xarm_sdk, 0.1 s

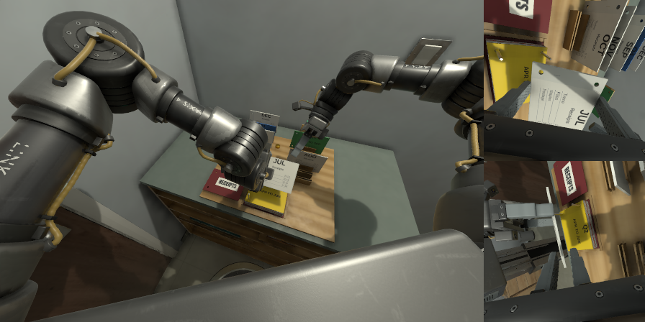R 450 -256 205, -38 58 -72, 65 -38 -65, 20. L 430 -148 158, 47 -43 -77, 67 -39 63, 104. Base. Camera 125 -14 611, 62 -11 -78, -18 -98 0
right.set_servo_cartesian([450.4, -256.2, 205.0, -137.7, -13.5, 47.9])
right.set_gripper_position(154)
left.set_servo_cartesian([429.5, -147.8, 158.3, 140.7, 5.8, 55.1])
left.set_gripper_position(804)
base.move(0.0, 0.0, 0.0)

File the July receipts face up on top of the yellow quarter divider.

right.set_servo_cartesian([459.6, -288.1, 195.8, -146.8, -15.2, 50.2])
left.set_servo_cartesian([424.8, -144.5, 144.2, 150.2, 6.7, 56.1])
left.set_gripper_position(727)
